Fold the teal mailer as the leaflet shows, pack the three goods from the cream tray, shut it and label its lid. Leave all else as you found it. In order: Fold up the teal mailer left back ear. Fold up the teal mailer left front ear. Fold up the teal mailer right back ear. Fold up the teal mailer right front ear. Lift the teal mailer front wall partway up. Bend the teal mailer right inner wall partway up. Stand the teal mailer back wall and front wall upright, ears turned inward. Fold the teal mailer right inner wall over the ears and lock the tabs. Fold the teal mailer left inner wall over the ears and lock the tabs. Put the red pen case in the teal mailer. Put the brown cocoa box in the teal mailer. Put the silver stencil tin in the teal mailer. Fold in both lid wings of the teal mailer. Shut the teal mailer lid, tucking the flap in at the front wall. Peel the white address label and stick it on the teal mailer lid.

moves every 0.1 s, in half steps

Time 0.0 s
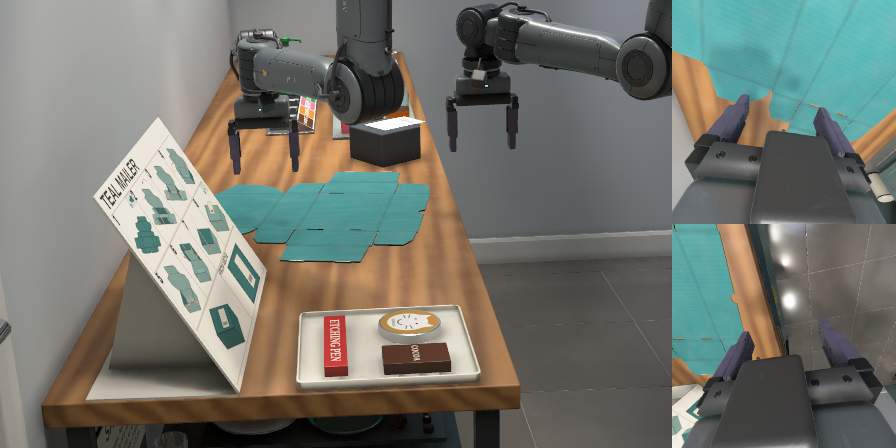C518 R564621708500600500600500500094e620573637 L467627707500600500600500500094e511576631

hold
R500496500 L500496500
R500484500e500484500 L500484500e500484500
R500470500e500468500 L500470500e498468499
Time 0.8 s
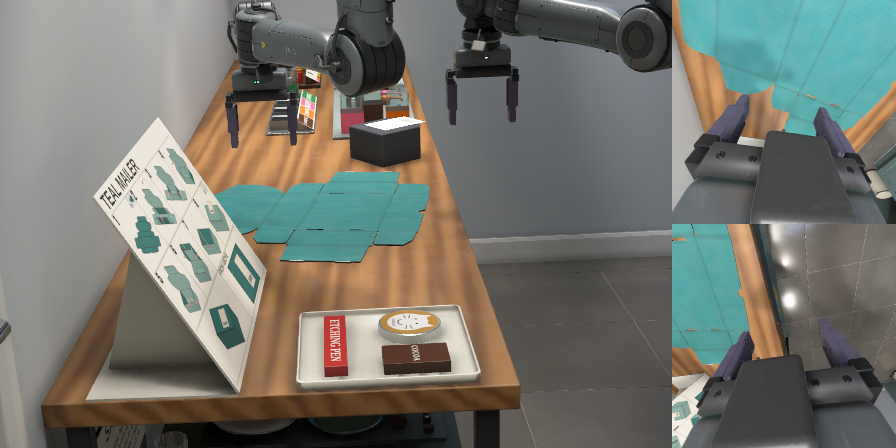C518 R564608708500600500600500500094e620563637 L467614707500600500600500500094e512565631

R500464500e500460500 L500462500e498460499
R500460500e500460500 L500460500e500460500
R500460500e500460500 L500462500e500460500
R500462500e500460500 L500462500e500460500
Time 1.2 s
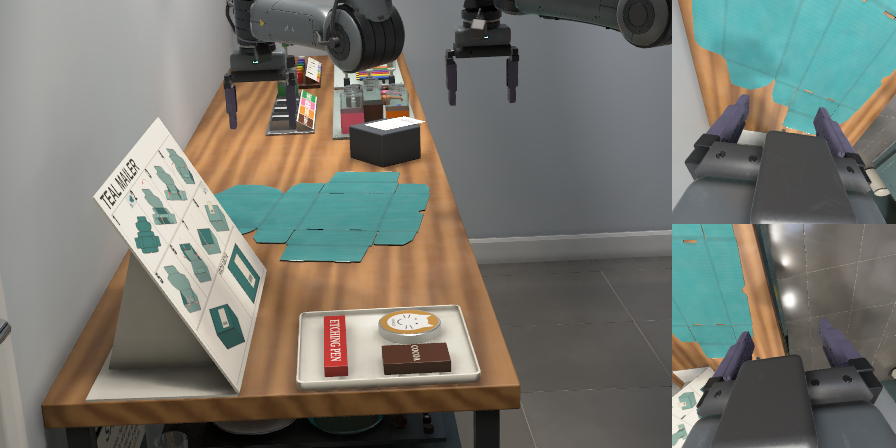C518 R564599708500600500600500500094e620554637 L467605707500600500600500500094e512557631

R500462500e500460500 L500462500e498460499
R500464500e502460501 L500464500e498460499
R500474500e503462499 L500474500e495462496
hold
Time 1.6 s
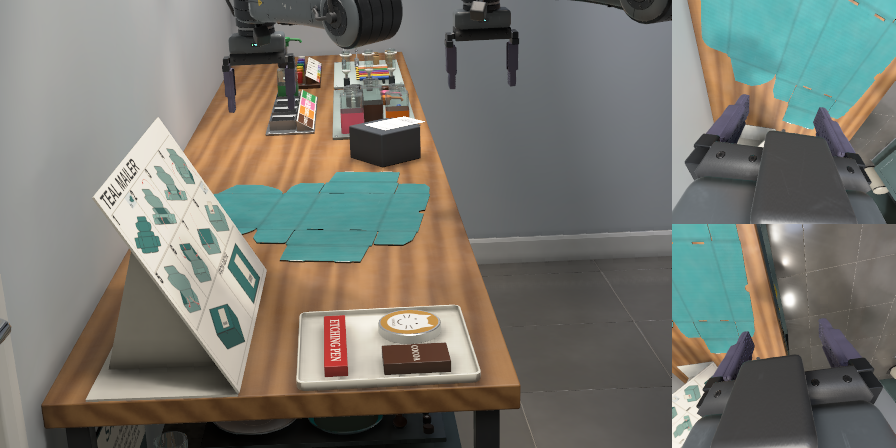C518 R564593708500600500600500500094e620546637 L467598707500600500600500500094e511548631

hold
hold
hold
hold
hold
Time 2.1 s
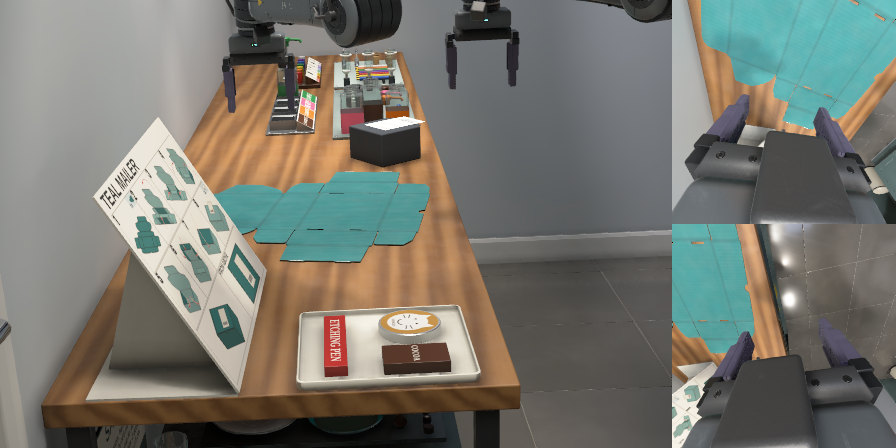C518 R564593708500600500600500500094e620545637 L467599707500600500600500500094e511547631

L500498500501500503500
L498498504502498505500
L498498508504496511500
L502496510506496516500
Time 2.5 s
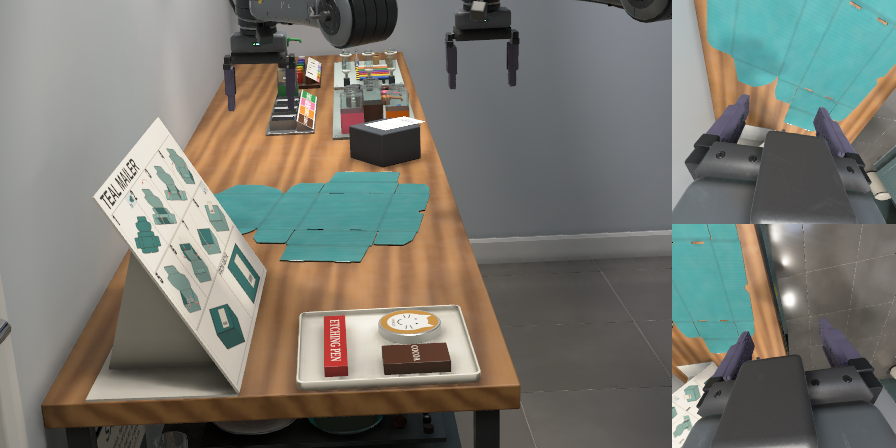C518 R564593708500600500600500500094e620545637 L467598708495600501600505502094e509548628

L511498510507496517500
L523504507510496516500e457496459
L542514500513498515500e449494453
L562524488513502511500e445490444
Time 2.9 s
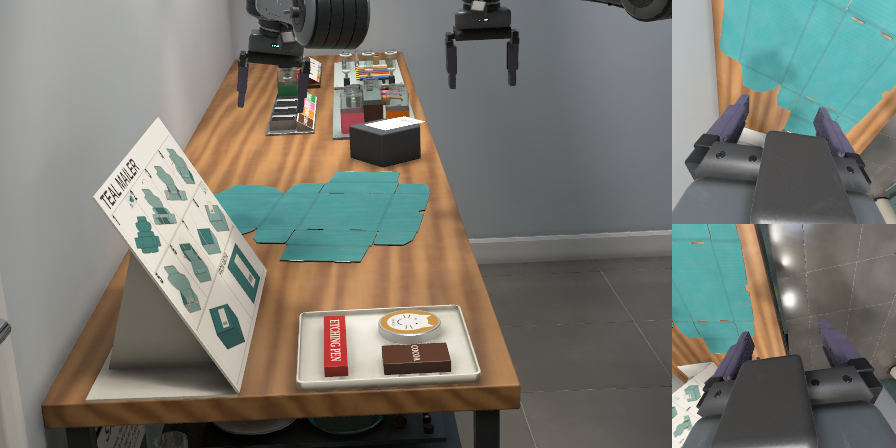C518 R564593708500600500600500500094e620545637 L472599710482598508598517505094e499547619

L580536468509502504500e445486440
L598544445508502497500e446480438
L608552419503504490500e445476440
L611556396496504485500e449472444
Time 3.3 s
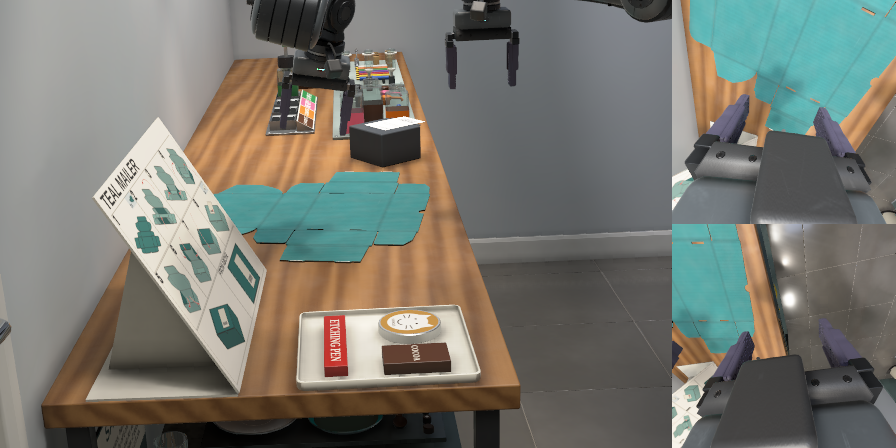C518 R564593708500600500600500500094e620545637 L492609698483598514599517504094e486543606

L605554380493502483500e454472449
L594546370489500481500e460472454
L579534374486500482500e468474460
L562524390485500486500e476478471
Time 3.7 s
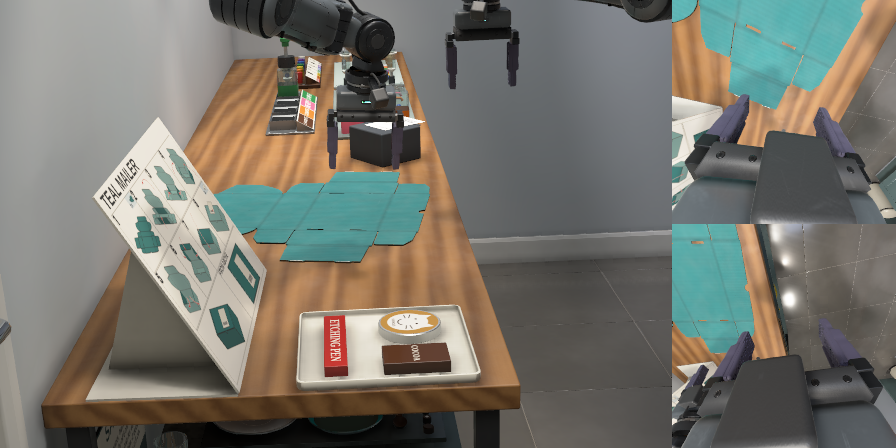C518 R564593708500600500600500500094e620545637 L512618671495600506600505503094e475536596

L541516415487500489500e485484480
L524508450492498494500e491492487
L510504480
hold
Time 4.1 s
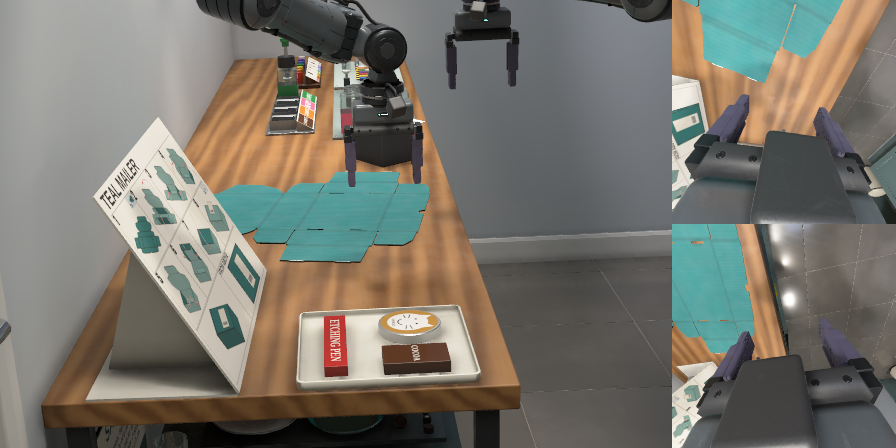C518 R564593708500600500600500500094e620545637 L518621658499600500600501503094e473534593

L500500500
hold
hold
R501504494
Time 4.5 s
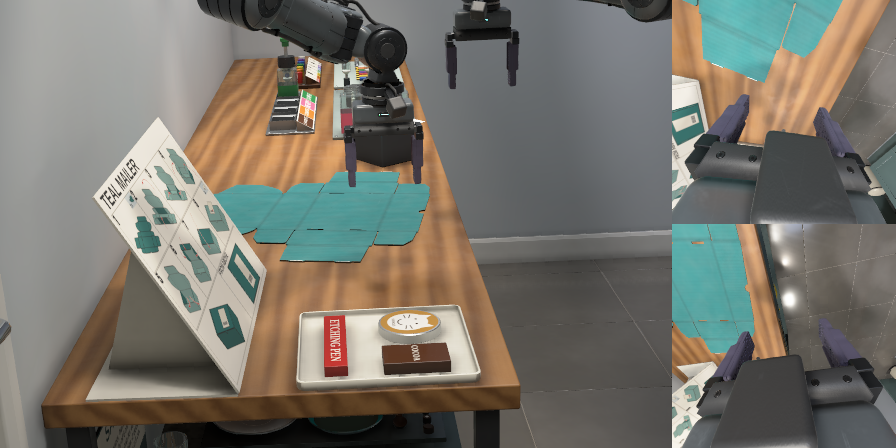C518 R564593708500600500600500500094e620545637 L519621658500600500600500503094e473534593

R503518479503500499500
R510536456504502497500
R517552428504502497500
R520566399505500498500
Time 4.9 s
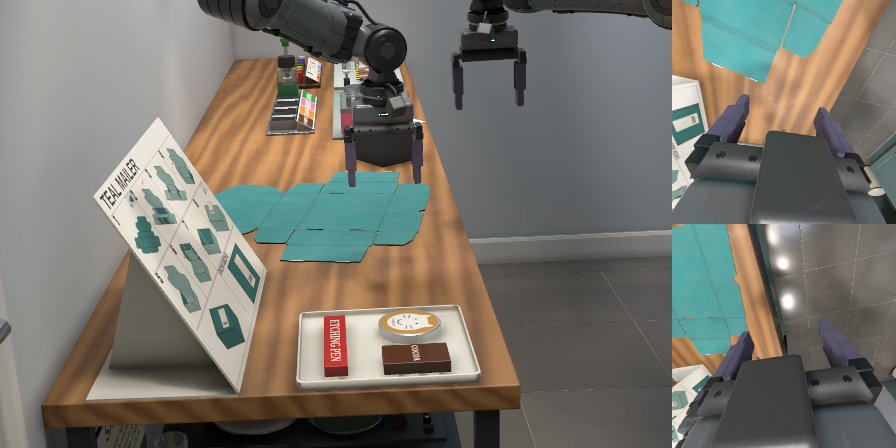C518 R566600699502600502600498499094e627547631 L518621658500600500600500503094e473534593

R525572370
R531572344502496501500
R536564331499496502500e592490429
R539550328496496503500e581484433
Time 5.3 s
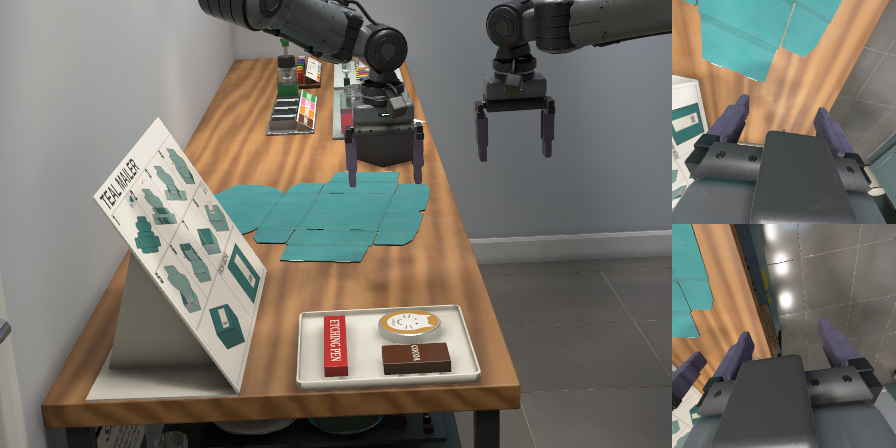C518 R573616663501600504600499501094e647547617 L519621658500600500600500503094e473534593

R543538330495496502500e577478437
R543524356495498502500e563478453
R528510407495500502500
R514504449
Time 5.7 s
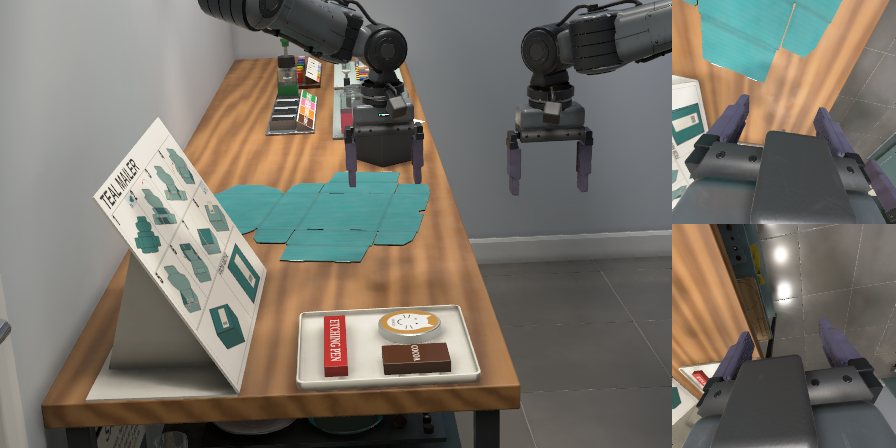C518 R581621635500600500600500503094e660543605 L519621658500600500600500503094e473534593

R504500482
R501500498
hold
R500500500
B500500501
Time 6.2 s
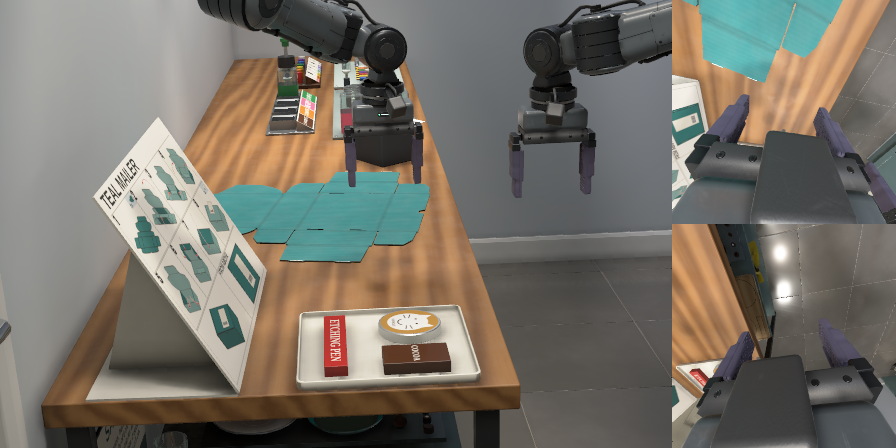C518 R581621634500600500600500503094e661542605 L518621658500600500600500503094e473534593

B503499505
B508498512
B513497520
B517495527
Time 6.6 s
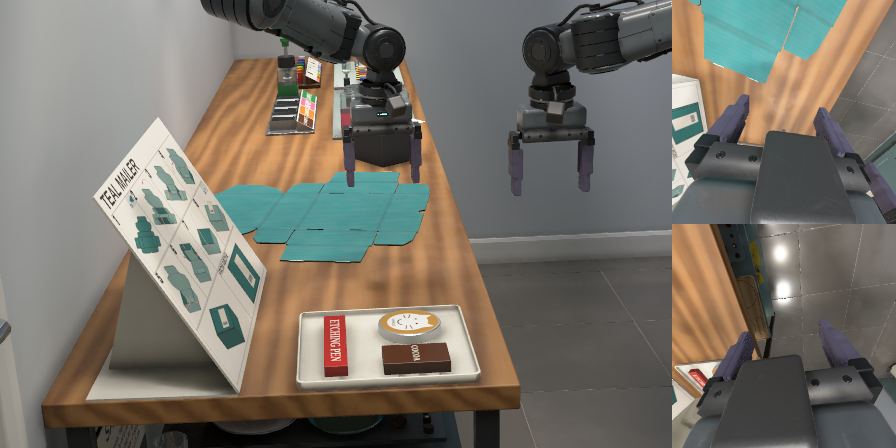C518 R581621637500600500600500505094e662542611 L518621659500600500600500506094e474534593

B522494534
B526494541
B530493548
B534492554
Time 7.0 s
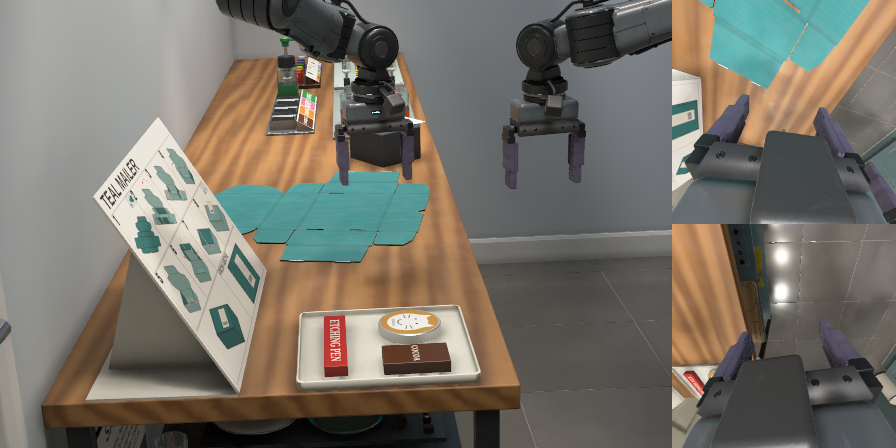C518 R580621650500600500598500518094e664542633 L514621663500600500598500519094e480534592

B538491559
B541491564
B544490569
B546490573
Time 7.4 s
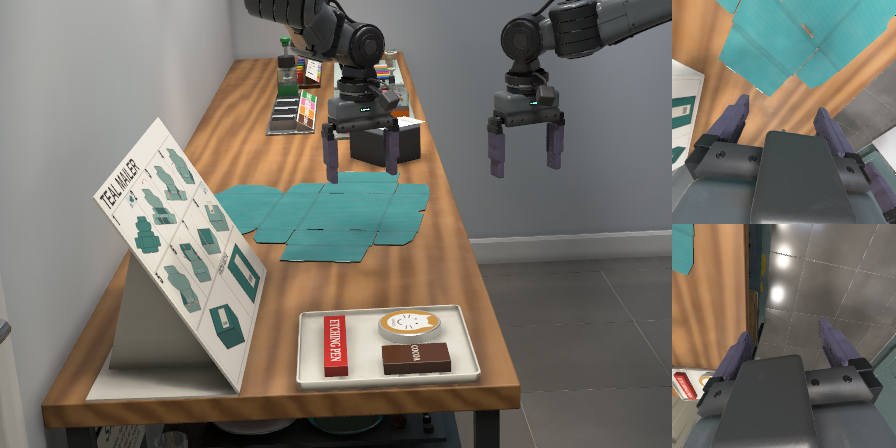C518 R576621668500600500593500537094e661542668 L509621669500600500593500537094e488534592

B548490576
B550490579
B551489581
B552489582
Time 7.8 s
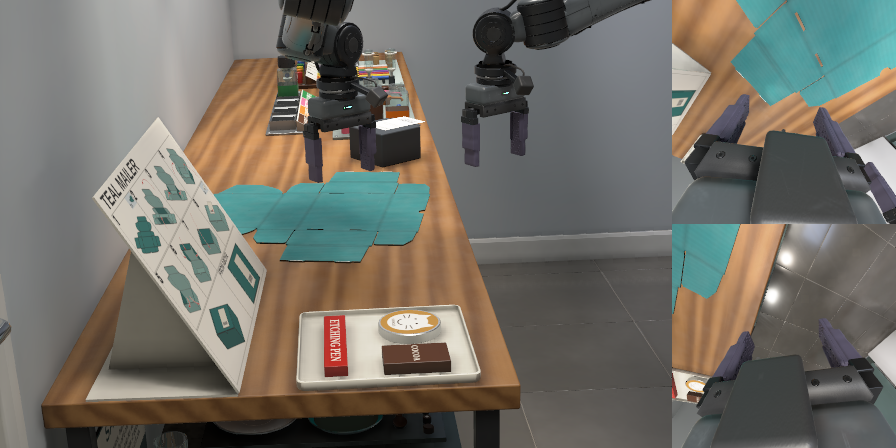C518 R567621687500600500583500556094e648542710 L501621673500600500583500556094e499534595

B553489583
B553489583
B552489582
B551489581
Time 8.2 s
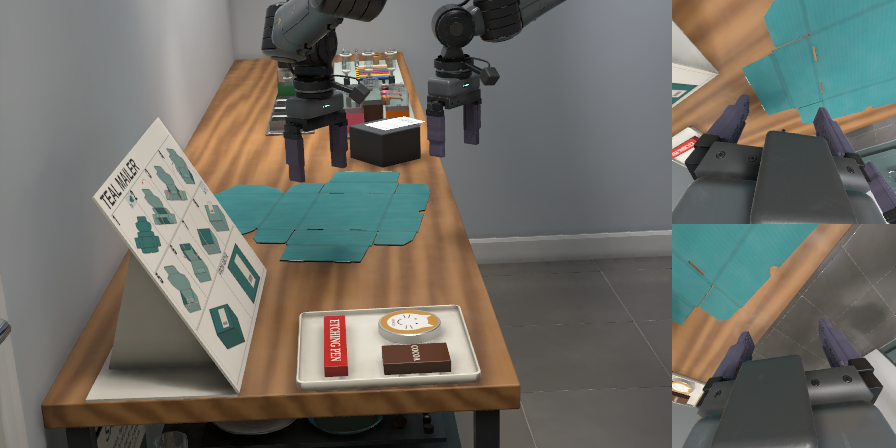C518 R550621708500600500564500577094e625542749 L490621677500600500564500577094e509534600

B550490578
B548490575
B546490572
B543490568
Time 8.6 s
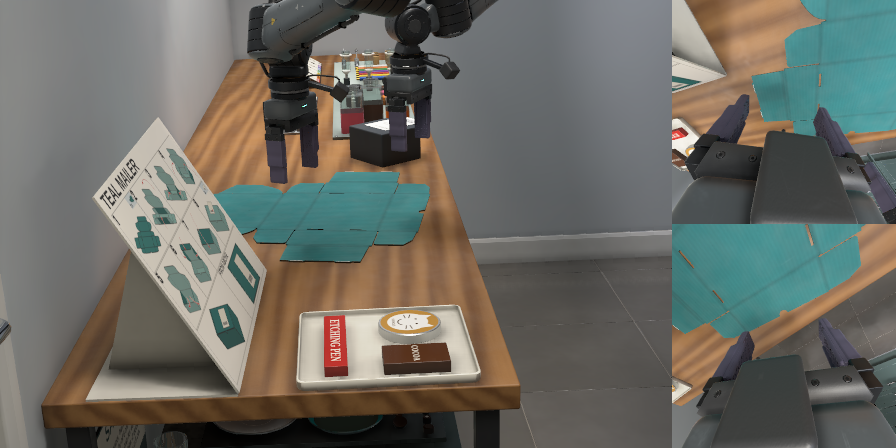C518 R533621720500600500547500588094e595542778 L481621678500600500547500588094e516534607

B540491563
B536492558
B533493552
B529493546
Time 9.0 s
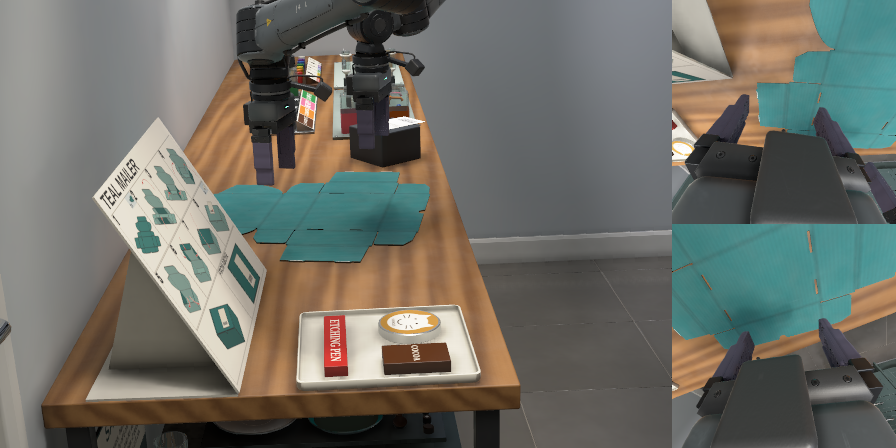C518 R515621729500600500528500596094e567542796 L473621676500600500527500596094e521534613

B525493540
B520494533
B516496525
B511497518
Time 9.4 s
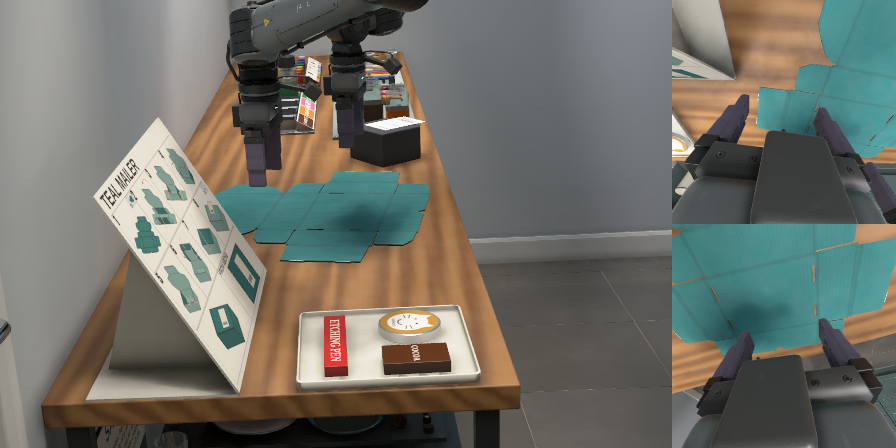C518 R505621731500600500518500598094e550542804 L469621675500600500517500599094e523534617

B507498511
hold
hold
hold
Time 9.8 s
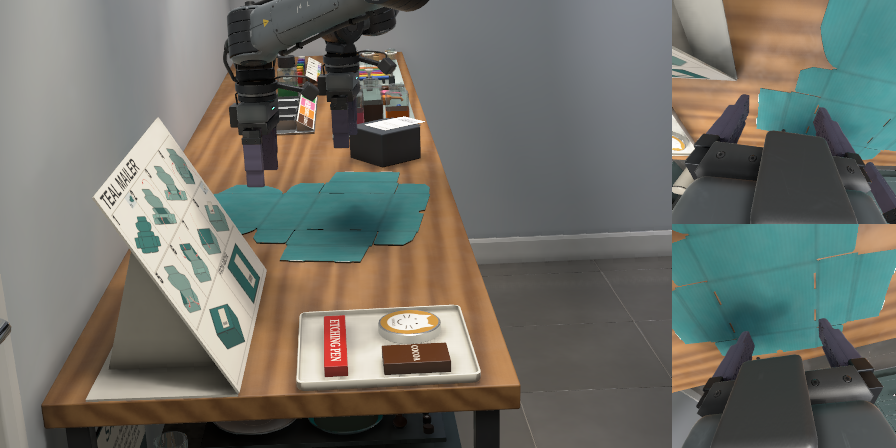C518 R503621732500600500516500599094e547542805 L468621674500600500515500599094e524534618

hold
hold
R503538508500500500494 L500546513500502500460
R507576517500502500500 L501594525500502500460
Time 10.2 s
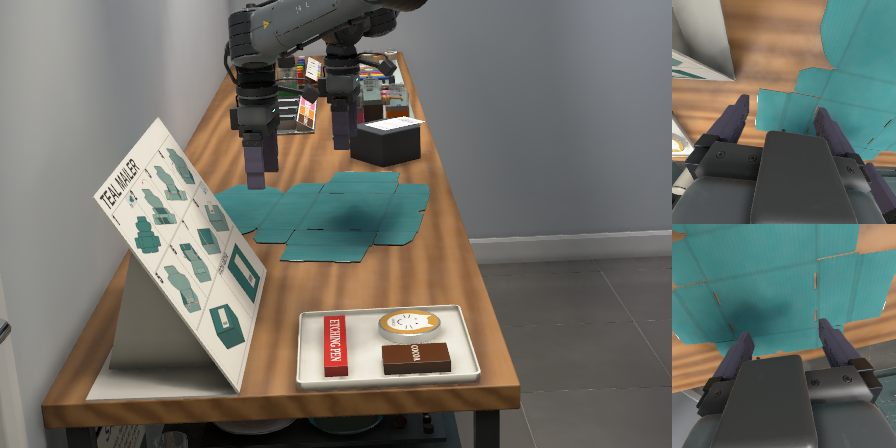C518 R503624732500600500516500599094e549542804 L468625676500600500516500599094e521534617

R510590516 L502612519500502500460
R506588512 L500604509502504501500
R502588505500502500500 L497562501
R499584502 L498520499500500500460
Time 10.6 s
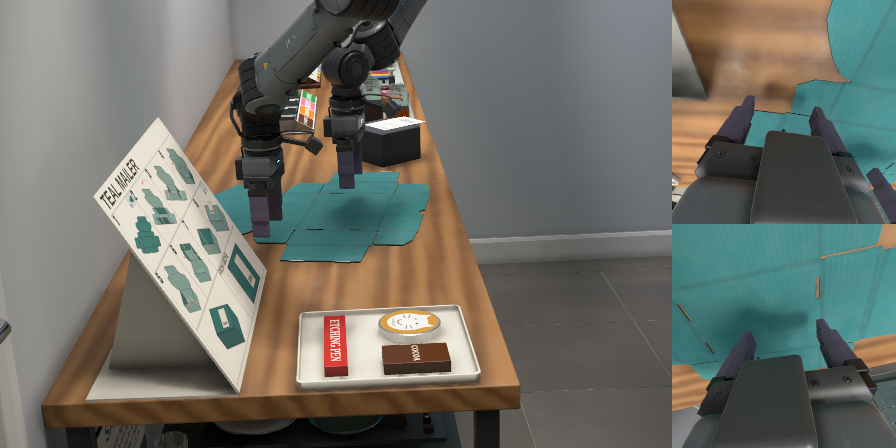C518 R505644735500600500517500599088e553543794 L468645679500600500518500598073e511538620

R501558498 L501502498500500500460
R500530500 L502500501500500500460
R499518502 L502500501500500500460
R499516502 L500500500500500500470
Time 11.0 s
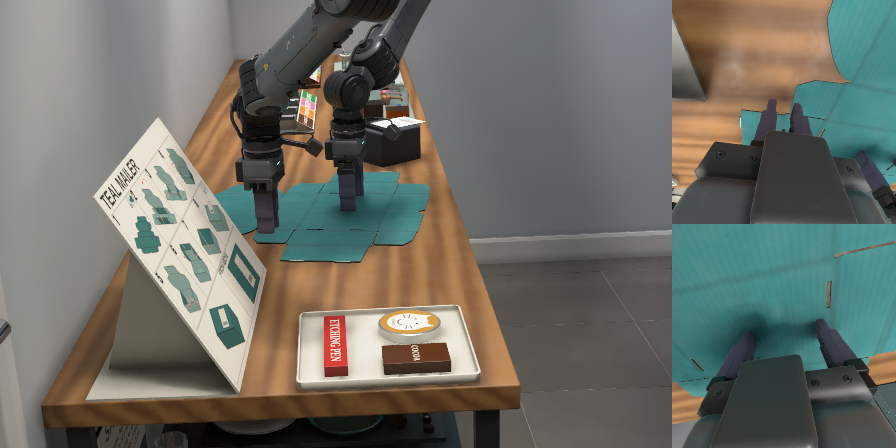C518 R505652735500600500517500598088e551544790 L468645679500600500518500598015e511538621

R499516502
hold
hold
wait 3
L499496497
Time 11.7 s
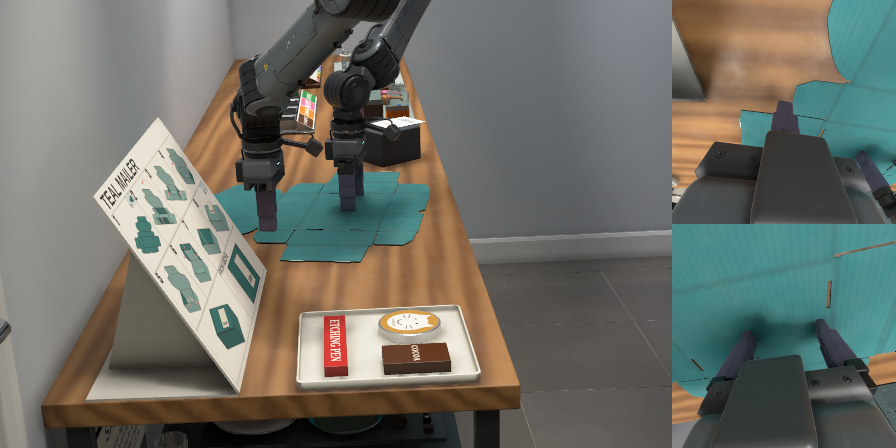C518 R505652735500600500517500598088e551544790 L468645679500600500518500598000e511538621

hold
hold
hold
L496522498
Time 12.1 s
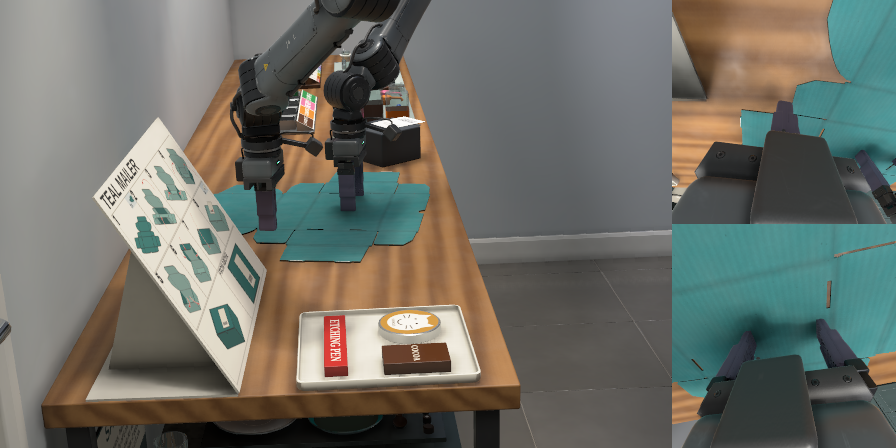C518 R505652735500600500517500598088e552544790 L468645678500600500518500598000e511538620

L495542497
L496538500
L499524502
L502512505
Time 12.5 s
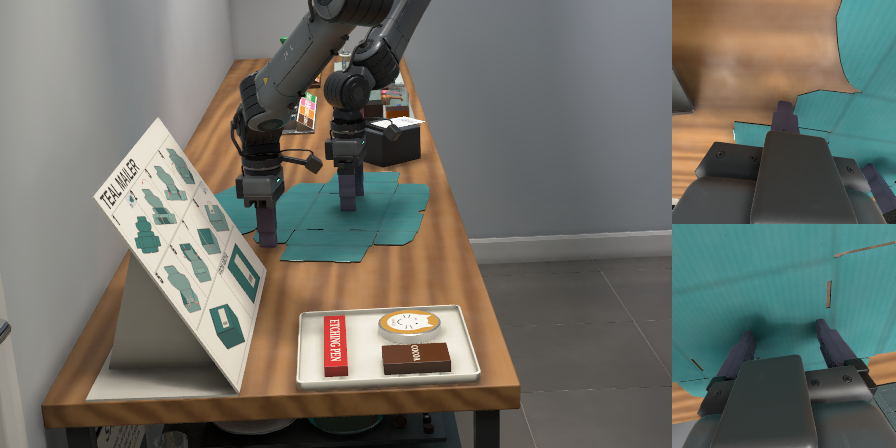C518 R505652735500600500517500598088e552544790 L468653679500600500518500598000e509540624

L500502504
L501500507
L501500507
L500492504
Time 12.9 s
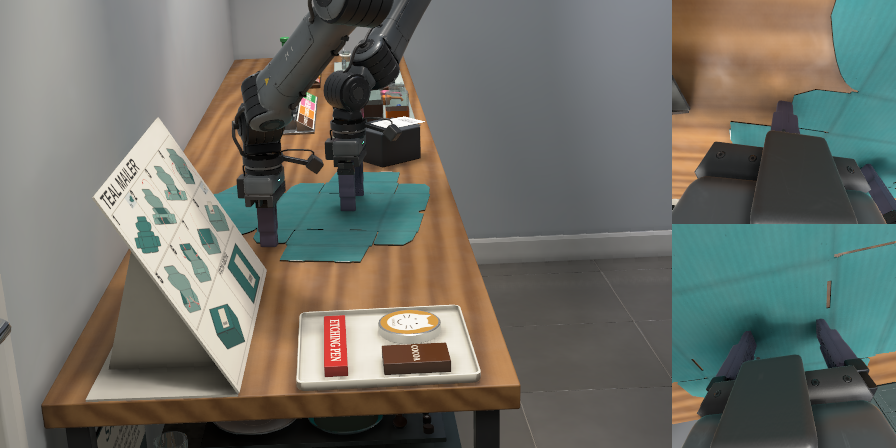C518 R505652735500600500517500598088e552544790 L468653680500600500518500598000e509540625

L500482504
L500470509
L501460516
L503454526502500501500
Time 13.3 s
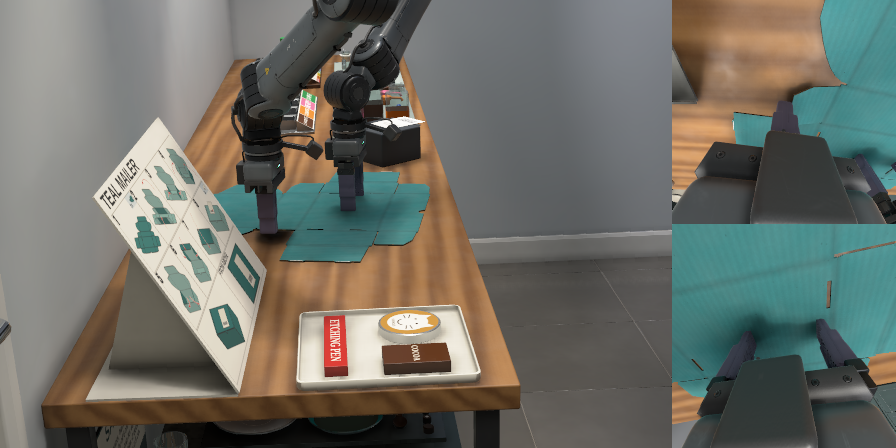C518 R505652735500600500517500598088e552544790 L468646682500600499518501598000e511539623

L505454536e508498497
L508460548e504502506
L511468556504500500500
L511480565512500499500
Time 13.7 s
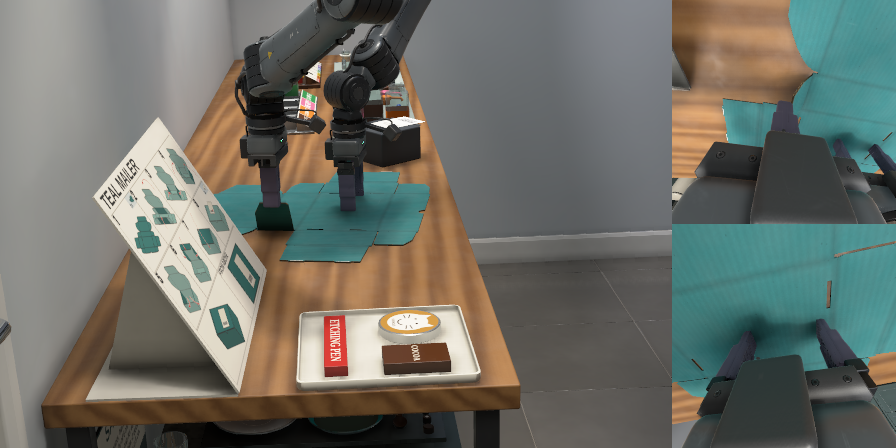C518 R505652735500600500517500598088e552544790 L470638691500600501517499598000e512539624

L511492565514500498500
L510500562517500497500
L511508563520500496500
L510520558519500498500
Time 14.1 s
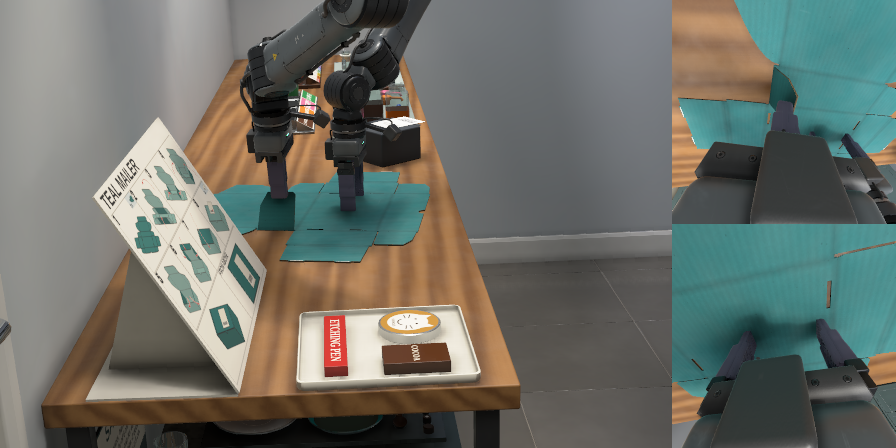C518 R505652735500600500517500598088e551544790 L472638704502599512517488598000e514542631

L508528553517500497500
L507534541512500499500
L504538529
L502534514
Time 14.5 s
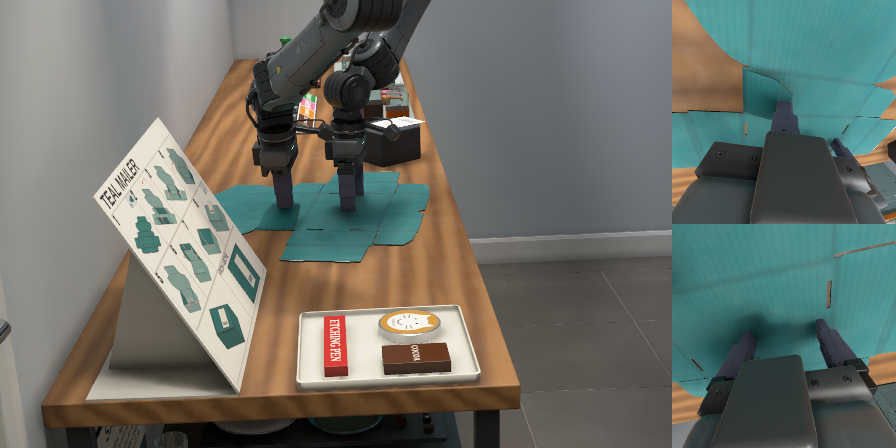C518 R505652735500600500517500598088e551544790 L474646714503598520517480596000e512544637

L501526507
L501518503
L500512500501500498500
L500506500
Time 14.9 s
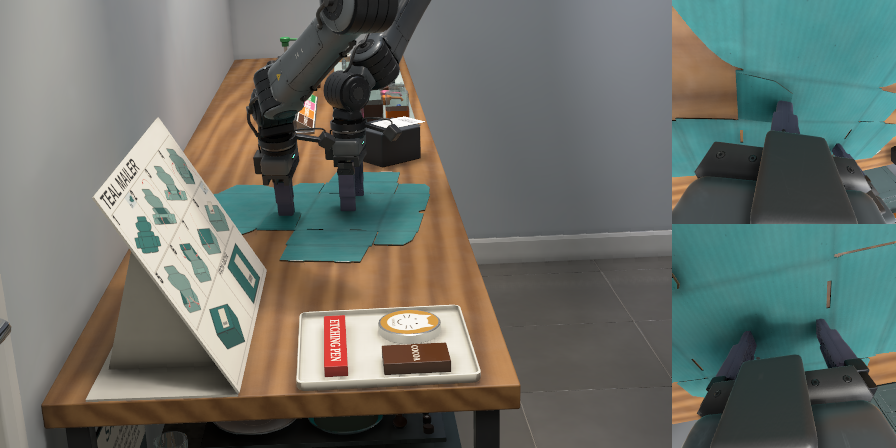C518 R505652735500600500517500598088e551544790 L474650715504598521517479596000e511545640

L498502499500500500500
hold
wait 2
L499498497
L497472492
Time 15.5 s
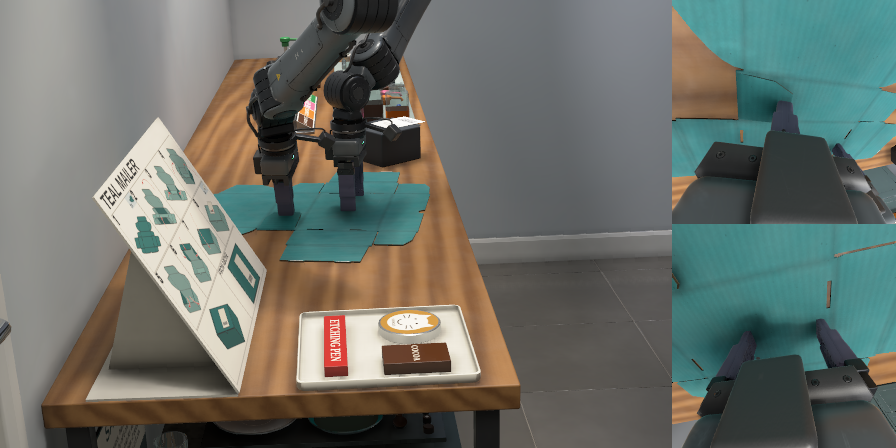C518 R505652735500600500517500598088e551544790 L474650715504598521517479596000e511545640

L497444483497500501500e513490464
L493432459490500502500
L495432437483500503500
L512446410486500502500
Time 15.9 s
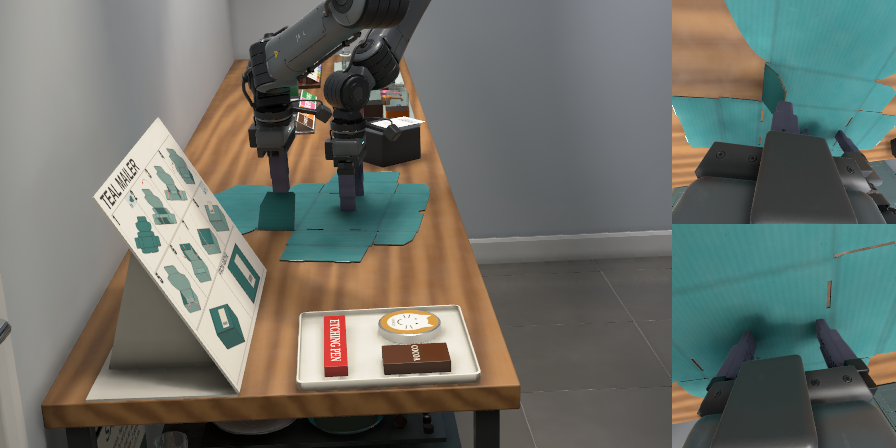C518 R505652735500600500517500598088e552544790 L473636707502599514517486597000e515542631

L538468394490500502500
L568492397493500501500
L588510414493500501500
L601520425493500501500
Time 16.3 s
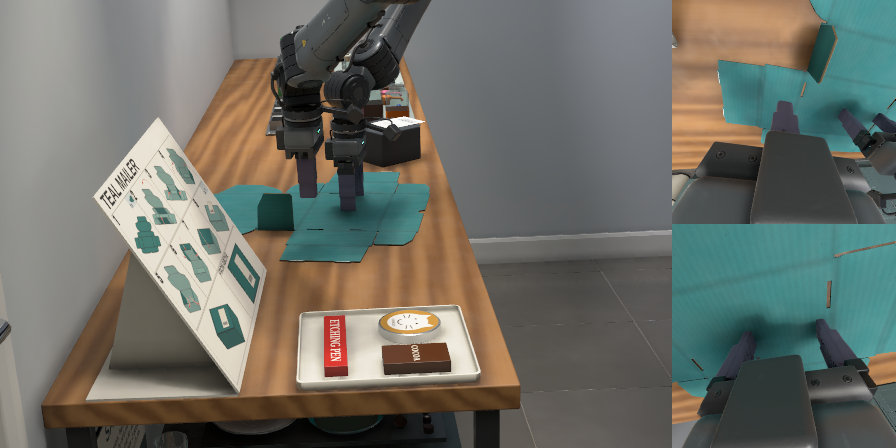C518 R505652735500600500517500598088e552544790 L489634684501600507517493598000e521532614

L604524428493500501500
L603530434493500501500e508464461
L601540442493500501500
L588562460493500501500
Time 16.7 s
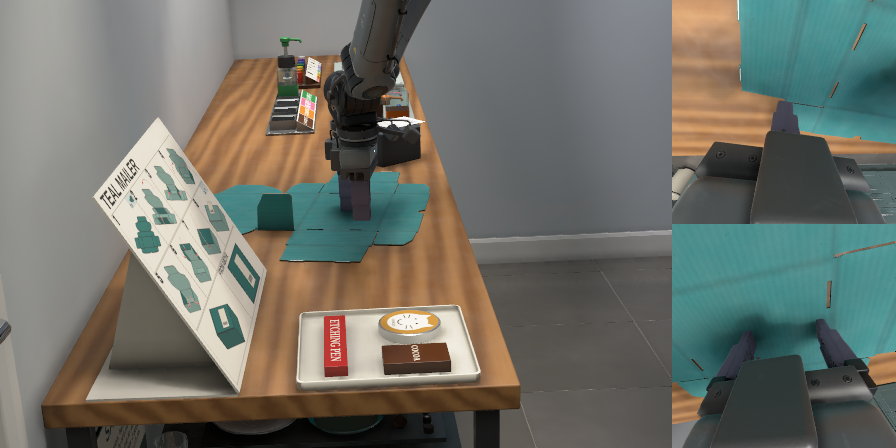C518 R505652735500600500517500598088e551544790 L509640672501600503517497598000e524524605

L570578480495500502500
L538562496
L513532500
L498512504498500499500
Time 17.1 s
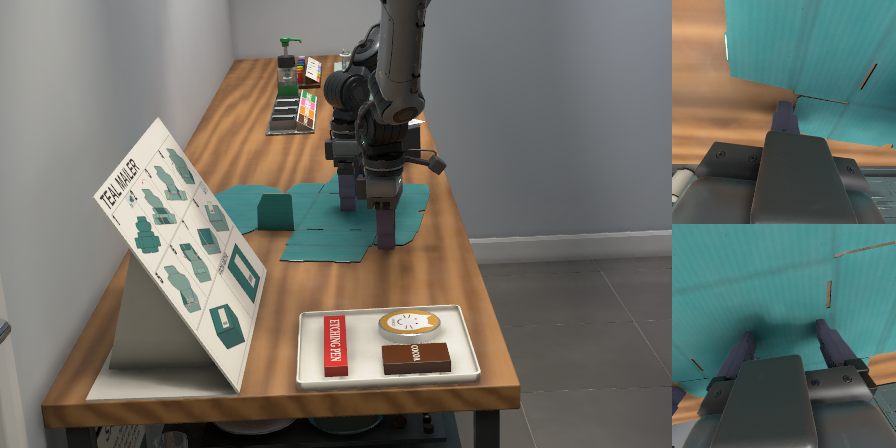C518 R505652735500600500517500598088e551544790 L519653670500600500517500598000e527528612

L499502506
L500500509
L501498507
L500492504
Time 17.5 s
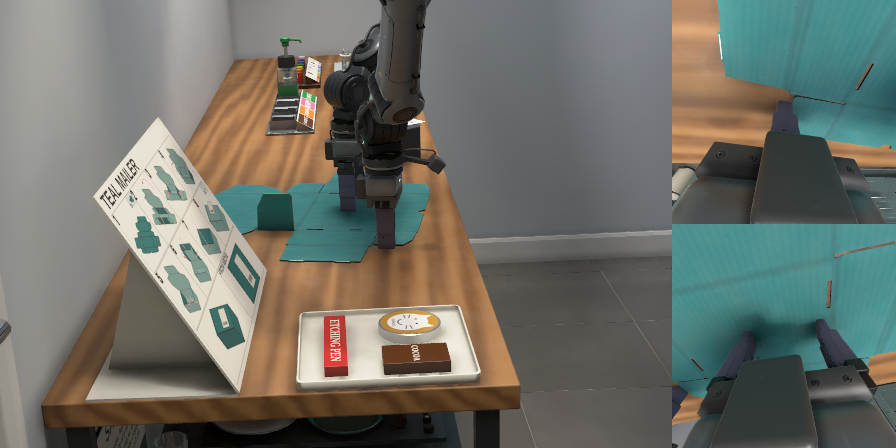C518 R505652735500600500517500598088e551544790 L519653671500600500517500598000e527529613

L500482504
L502470510
L503460517
L505456527
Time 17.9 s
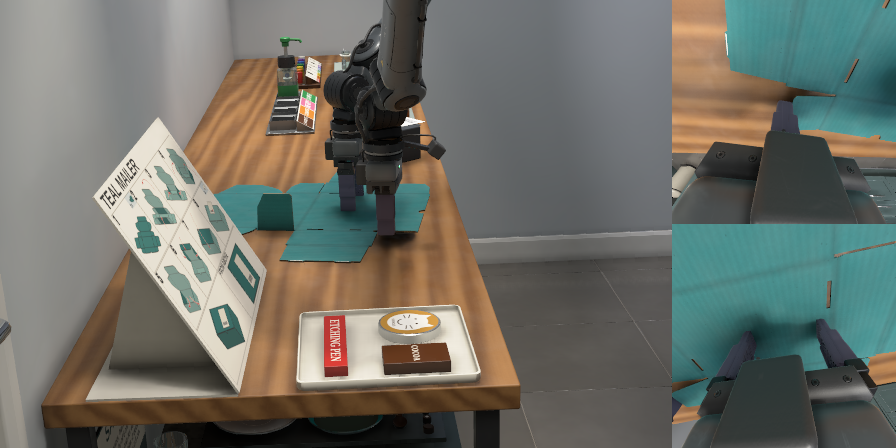C518 R505652735500600500517500598088e552544790 L519647672500600499517501598000e528527611

L507456537
L508460548e498506504
L510468558504500500500
L512480568510500498500
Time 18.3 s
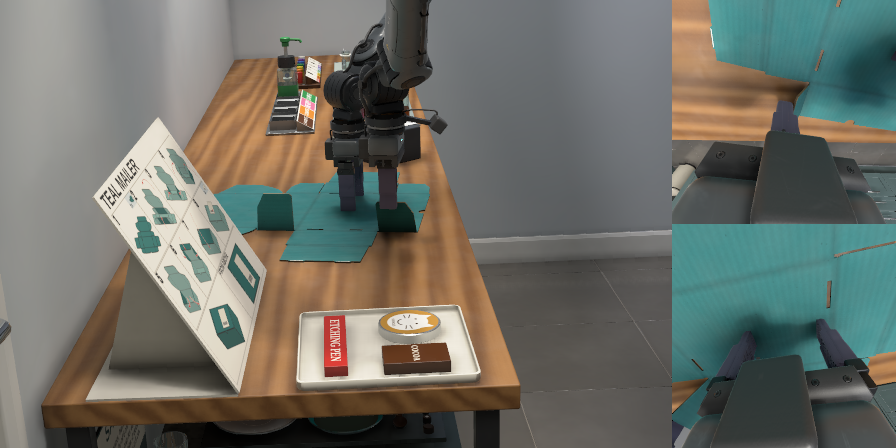C518 R505652735500600500517500598088e552544790 L521638681500600500517500598000e528528611

L511490565515500496500
L510498562519500498500
L510508562519500498500
L510520558520500496500
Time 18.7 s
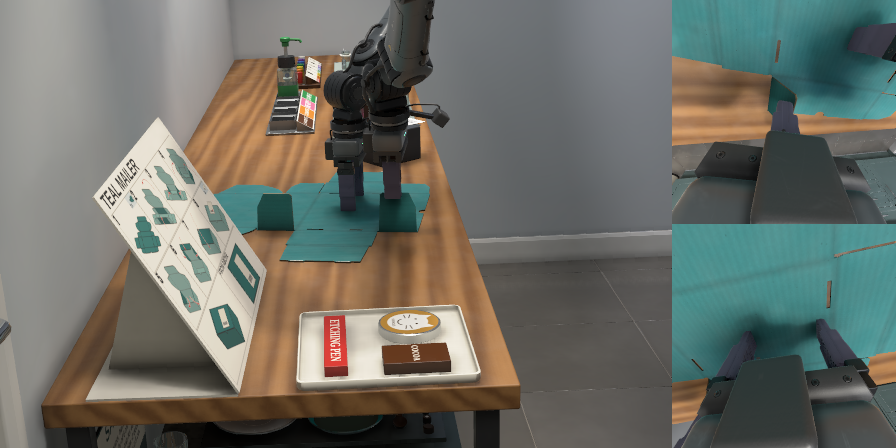C518 R505652735500600500517500598088e552544790 L523639697502599514517486598000e530531616

L509530551517500497500
L506536538510500498500
L503538530505500498500
L501532516
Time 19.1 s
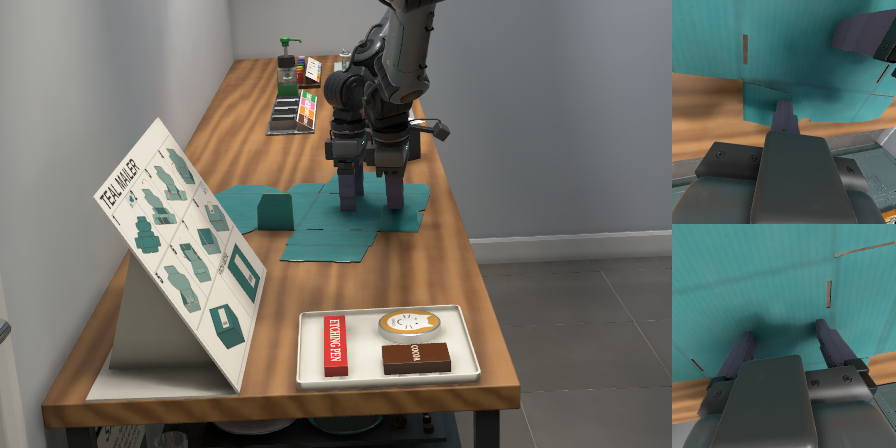C518 R505652735500600500517500598088e552544790 L525647705504598520517479596000e531535623

L501526507
L501518503
L499512502
L500506500
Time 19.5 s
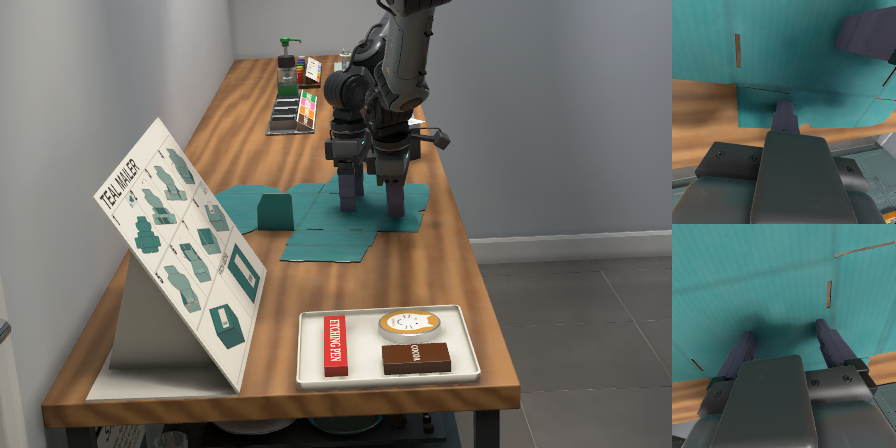C518 R505652735500600500517500598088e552544790 L525650706504598520517479596000e531536627

L499498497e493500497
L499472493
L498446481499500502500
L495432460490500502500
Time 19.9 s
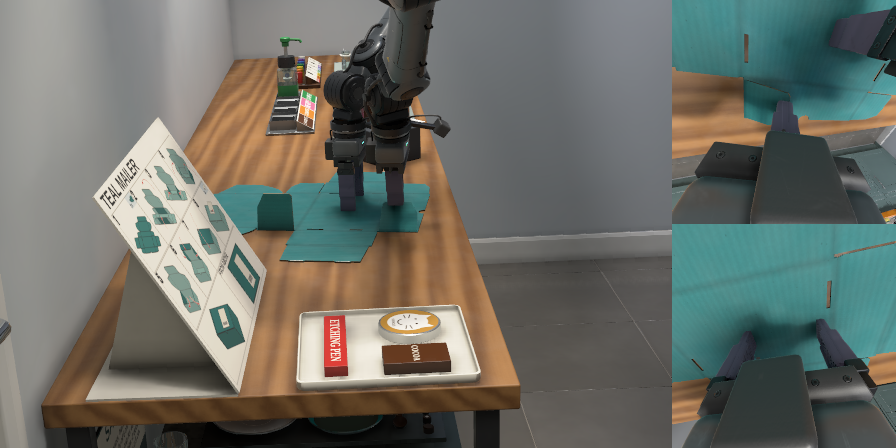C518 R505652735500600500517500598088e552544790 L525642703503598519517480597000e531534622

R498508504500500500460 L483430447483500503540
R495470511500500500460e507496528 L455442474485500504540
R485426526500500500460 L427462513488500501540
R471424559 L412486548490500502540
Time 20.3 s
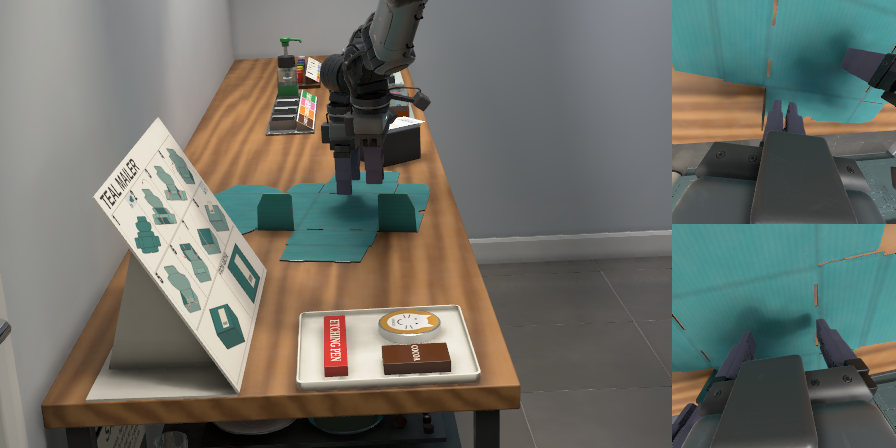C518 R502643739500600500517500598087e553543796 L513631701502600509517491598016e529532617

R458450586 L420508559492500503540
R452470599500500500460 L436536558493500501540
R450482603500500500460 L453560551491500500540
R450502603500500500460 L474582532490500502536e470532575
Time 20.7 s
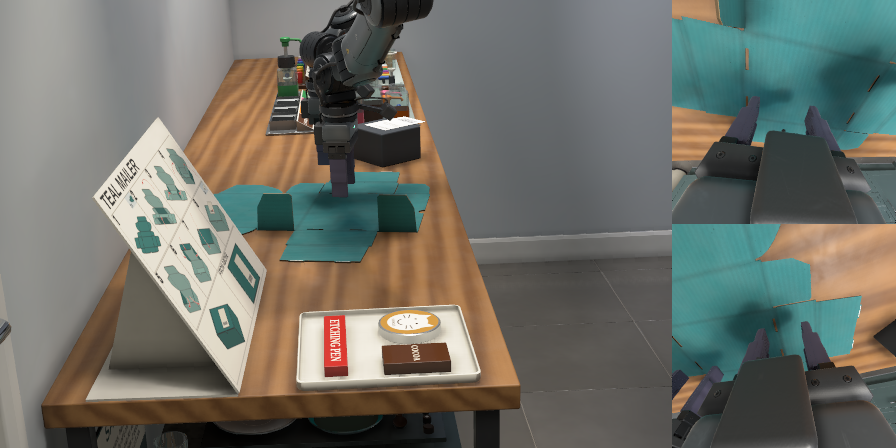C518 R494637757500600500517500598048e560539802 L501639711501600504517496598067e524541633

R452524599500500500460 L489590513492500503500e475522561
R462556577502500501463 L496564498
R475574552 L501530498
R487552527 L502518496
